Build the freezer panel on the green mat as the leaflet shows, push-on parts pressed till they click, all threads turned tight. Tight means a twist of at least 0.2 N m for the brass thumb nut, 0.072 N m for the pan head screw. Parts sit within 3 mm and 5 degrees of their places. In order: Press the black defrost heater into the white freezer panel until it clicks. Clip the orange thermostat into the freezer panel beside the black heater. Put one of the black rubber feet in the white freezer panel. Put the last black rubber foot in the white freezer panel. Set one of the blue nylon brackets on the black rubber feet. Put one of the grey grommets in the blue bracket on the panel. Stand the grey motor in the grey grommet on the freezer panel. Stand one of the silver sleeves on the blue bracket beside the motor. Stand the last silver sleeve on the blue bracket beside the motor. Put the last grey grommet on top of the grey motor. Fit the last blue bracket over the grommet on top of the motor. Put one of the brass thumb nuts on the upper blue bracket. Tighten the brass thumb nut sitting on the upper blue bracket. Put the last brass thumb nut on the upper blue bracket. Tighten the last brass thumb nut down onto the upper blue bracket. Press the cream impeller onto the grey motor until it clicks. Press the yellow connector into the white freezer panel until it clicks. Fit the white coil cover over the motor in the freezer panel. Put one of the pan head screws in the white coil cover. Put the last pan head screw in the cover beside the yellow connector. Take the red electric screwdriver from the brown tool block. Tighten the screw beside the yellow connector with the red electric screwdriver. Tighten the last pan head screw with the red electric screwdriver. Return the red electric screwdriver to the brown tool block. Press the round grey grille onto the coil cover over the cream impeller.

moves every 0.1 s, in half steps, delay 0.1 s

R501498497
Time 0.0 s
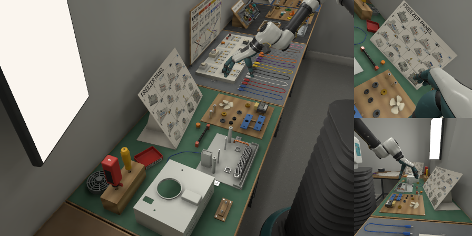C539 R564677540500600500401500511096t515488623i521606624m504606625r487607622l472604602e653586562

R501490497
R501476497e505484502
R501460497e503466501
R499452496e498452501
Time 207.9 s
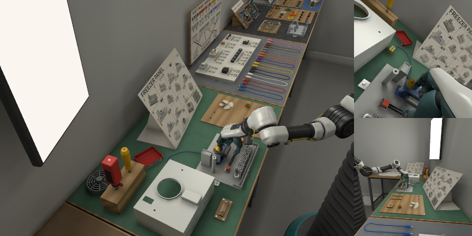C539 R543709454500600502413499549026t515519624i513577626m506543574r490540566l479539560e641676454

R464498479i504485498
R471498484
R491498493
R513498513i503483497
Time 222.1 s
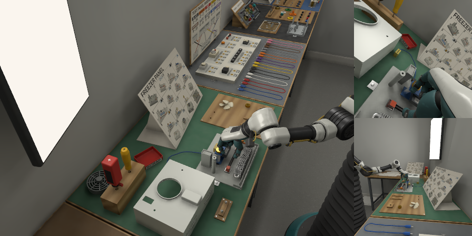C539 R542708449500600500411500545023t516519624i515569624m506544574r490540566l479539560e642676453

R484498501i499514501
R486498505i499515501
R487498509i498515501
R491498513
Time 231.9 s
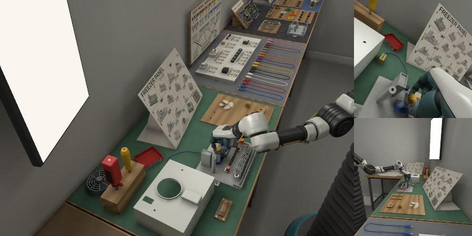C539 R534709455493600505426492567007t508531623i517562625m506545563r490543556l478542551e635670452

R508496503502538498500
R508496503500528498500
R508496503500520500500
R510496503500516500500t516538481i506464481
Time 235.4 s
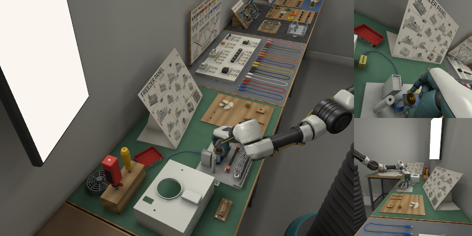C539 R535709455495600507450492586019t515523624i515570625m506543574r490541565l479539560e628663448

hold
R502496500500502500500
R502496498
hold
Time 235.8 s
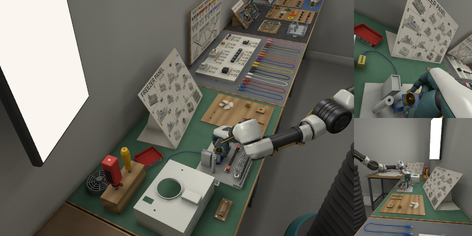C539 R535709455496600507451492587019t515523624i515570625m506543574r490540566l479539560e628663448

hold
hold
R506464505t500498500i499502500
R511436515500502500500
R518426552498504500500i500501500
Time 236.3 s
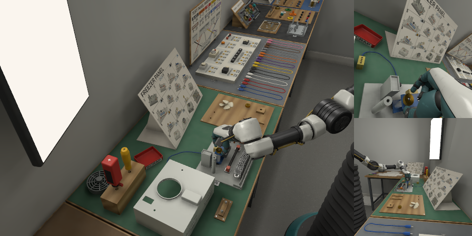C539 R535704456496600507451492587021t515522624i515572625m506543574r490540566l479539560e629664449

R528448591498506498500
R536470620498508498500
R541488626498508498500
R548500623498506498500
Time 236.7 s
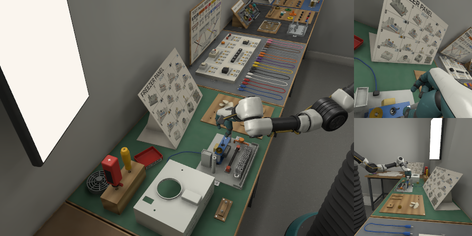C539 R541697476497600505455494589021t515521624i515572625m506543574r490540566l479539560e632671461

R556506619500506498500
R564512614500506498500
R569516612500506500500
R571518609498506500500
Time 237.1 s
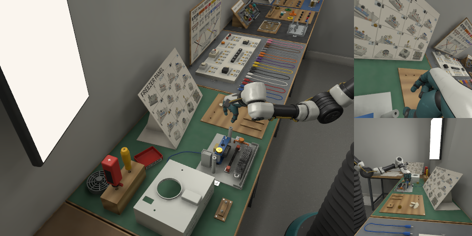C539 R552700499498600505458495591021t515521624i515572625m506543574r490540566l479539560e640678481

R571520609498506498500
R571520609498506498500
R571522609498506498500
R573522609
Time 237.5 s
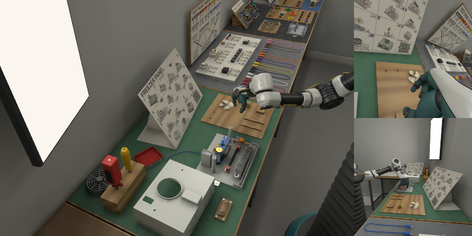C539 R565705520499600503462496592021t515521624i515572625m506543574r490540566l479539560e654678506

R571522611498504500500
R569524612498506500500
R565526606496508498500
R551536581496508498500
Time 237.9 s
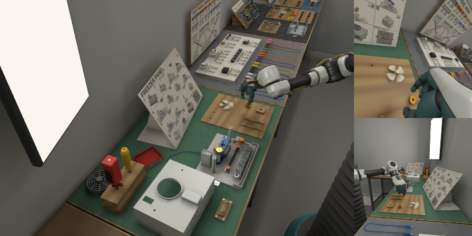C539 R579710541499600502465498594021t515521624i515572625m506543574r490540566l479539560e667662535

R534540553496508498500
R516532525
hold
hold
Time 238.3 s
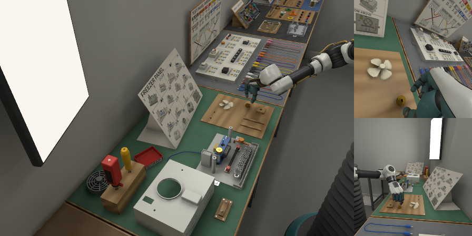C539 R583716548500600500468500595021t515521624i515572625m506543574r490540566l479539560e670656540

hold
hold
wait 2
R498498496
hold
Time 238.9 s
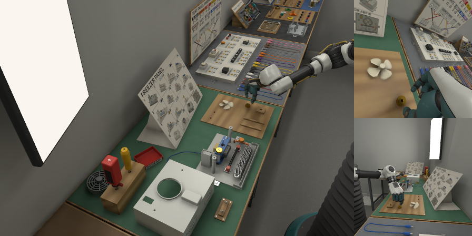C539 R583716548500600500468500595021t515521624i515572625m506543574r490540566l479539560e670656540

hold
hold
R496512500
R494528499
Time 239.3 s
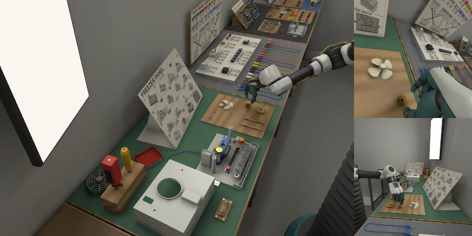C539 R583717548500600500468500595021t515521624i515572625m506543574r490540566l479539560e670657539

R494540497498502500500
R496538498
R500528498500500500500
R500518498
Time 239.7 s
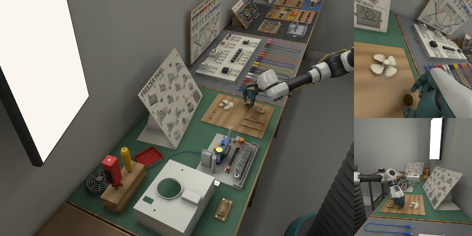C539 R582725548501600499469501595021t515521624i515572625m506543574r490540566l479539560e670665533

R500508498
hold
hold
Rt500504500i499495500
hold
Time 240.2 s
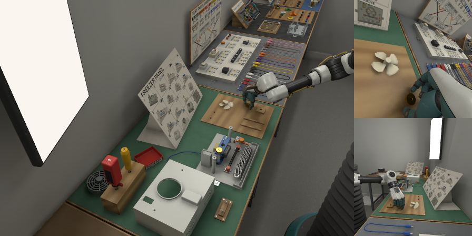C539 R582726548500600500469500595021t515522624i515571626m506543574r490540566l479539560e670666532

Rt500504501i500495500
Rt500503501i501494500
Rt500504500i501494500
Rt500506500i500493500
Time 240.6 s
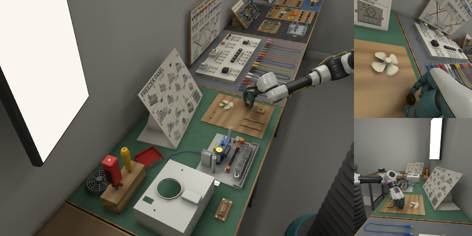C539 R582726548500600500469500595013t515527625i515566626m506543574r490540566l479539560e670666532

Rt500506500i500493500
Rt500503499i500495498
Rt501507498i502491497m500500498r500500498l500500498
Rt501512496i502487495m500500497r500500497l501500497
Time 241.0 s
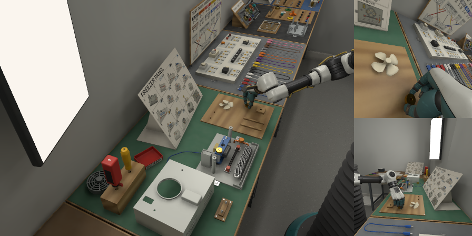C539 R582726548500600500469500595011t515528625i515563626m506544574r490540565l479539559e670666532

hold
Rt501511497i501490497m500500497r500500497l501501497
Rt501507498i501494498m500500497r500500497
Rt501505499i501495499m500500497l500500498
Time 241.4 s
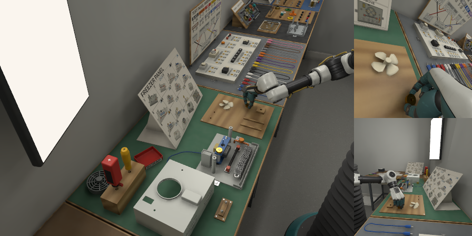C539 R582726548500600500469500595010t515528624i515563625m507544570r490540561l479540556e670666532

Rm500500497r500501498l500500498
Rt500506499m500500497l500501498
R499480494500498500500l500501499
R495448486500494500500r499501499
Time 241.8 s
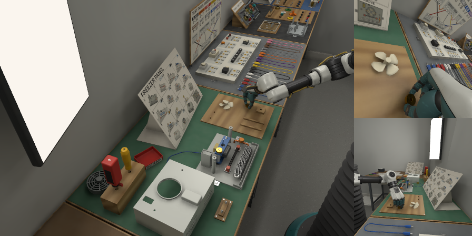C539 R582725548500600500468501595011t515528625i516563626m507544567r490541560l479541554e670665532

R483426460500482500500
R470424425500464500500
R459438394500448500500
R450452377500442500500
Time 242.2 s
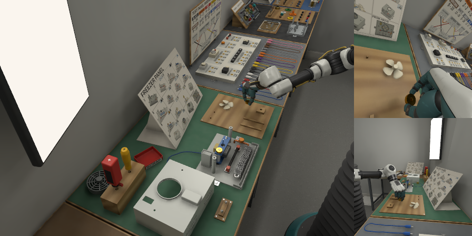C539 R577713536500600500450500586011t515528625i516563626m507544566r490541559l478541554e669663534

R442462377500444500500
R434468380500450500500
R426468383500458502500
R421468389500466502500
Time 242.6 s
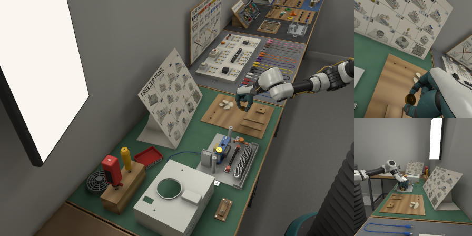C539 R565706514500600500424500565011t515528625i516563626m507544566r490541559l478541554e661676515

R419468391500472502500
R423472389500478500500
R432478380500480500500
R445482375502482500500
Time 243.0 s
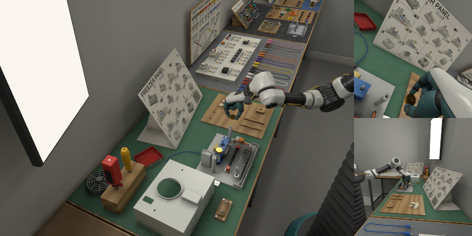C539 R550702492501600500415501552011t515528625i516563626m507544566r490541559l478541554e646680490

R460496384500486502500
R474516409500490502500
R489524445
R496514476
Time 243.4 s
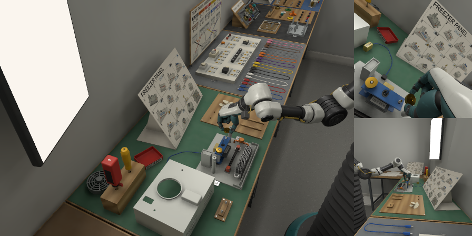C539 R544704474500600500411500545011t515528625i516563626m507544566r490541559l478541554e642679473

R501502494
hold
hold
hold
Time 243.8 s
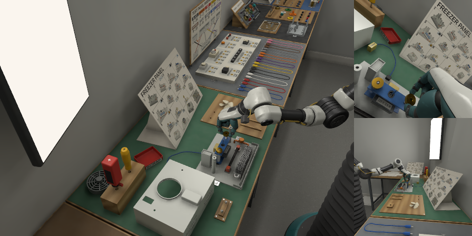C539 R543705474500600500411500545011t515528625i516563626m507544566r490541559l478541554e642679472

hold
R504496498
hold
R504496500
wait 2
R504498498
R504500498
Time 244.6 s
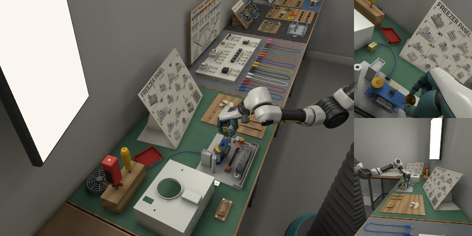C539 R544705474500600500411500545011t515528625i516563626m507544566r490541559l478541554e642679472

R504504498
R504506500
R504508500
R502506498
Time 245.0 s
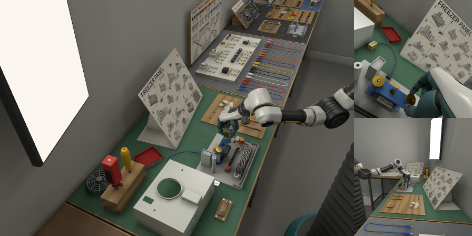C539 R544706474500600500411500545011t515528625i516563626m507544566r490541559l478541554e643680472

R502506498
R502506498
hold
R502500498
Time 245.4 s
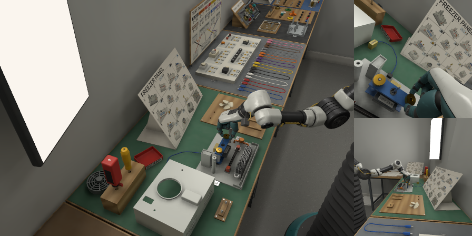C539 R544708474500600500411500545011t515528625i516563626m507544566r490541559l478541554e643680472

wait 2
Rt501503499i500497499
Rt500499500i500499500
Rt500498500i500502500
Rt500496500i500504500
Rt500490500i500511500m500500502r500500502l500500501
Rt500492500m500499503r500498503l500500502
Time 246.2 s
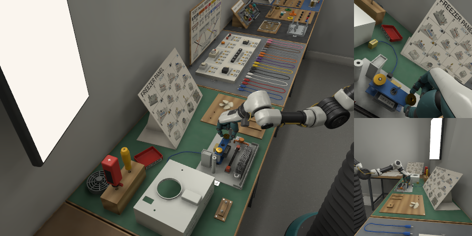C539 R544708474500600500411500545018t515523625i515568626m507544567r490541559l478541554e643680472

Rt500496500i500506500m500500506r500498503l500500503
Rm500500505r500499503l500500502
Rm500501504l500500502
Rr500500502
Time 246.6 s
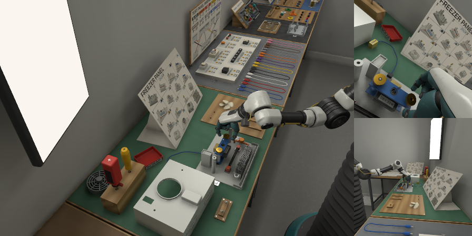C539 R544708474500600500411500545025t515519625i515574626m507544573r490540563l478541557e643680472

Rr500500502l500500501
hold
Rm500500501r500501502l501500501
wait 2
R524498502l500499501
R544498504
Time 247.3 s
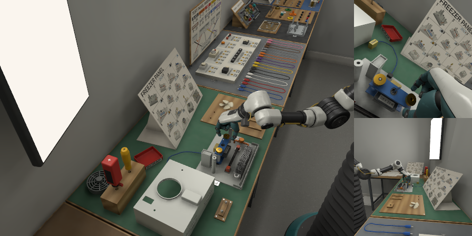C539 R545708474500600500411500545025t515519625i515574626m507544574r490540566l479540559e644680472

R550498500
R539496493
R527498484i500496499
R522498478i500493499
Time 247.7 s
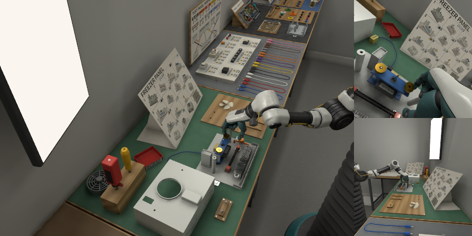C539 R552708474499600500411499546028t515519625i514581626m507544574r490540566l478540559e650684473

R514498473500498498500i501491499
R505498466i502489499
R493496467i502492499
R481496466i503491499
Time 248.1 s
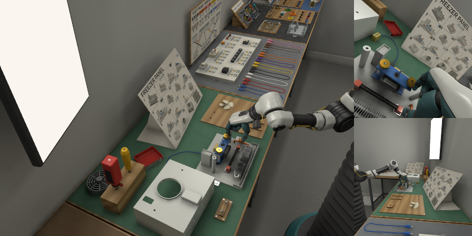C539 R554709472501600502412500547025t515519625i514574625m507544574r490540566l478540559e651684470

R470496471
R471500489i501501501
R475502508i500504502
R482498519i499506502
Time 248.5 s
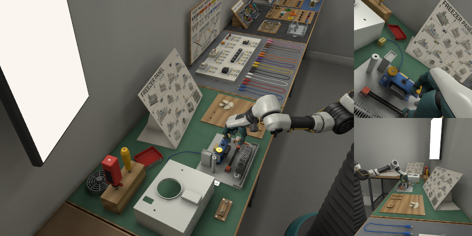C539 R549709467501600500411500545021t515519625i517566624m507544574r490540566l478540559e647682468

R492496525i499508502
R502498528i498509501
R513498529i498510501
R524498528i497506499
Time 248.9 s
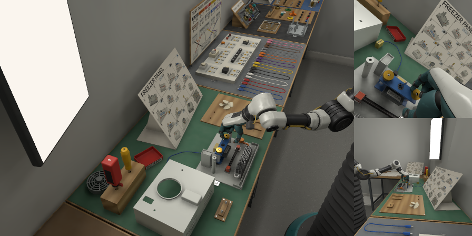C539 R547708471500600500410500544027t515519625i517579626m507544574r490540566l478540559e646682472

R529498515
R530496501i498496499
R525496488i499494500
R520498480i500493500
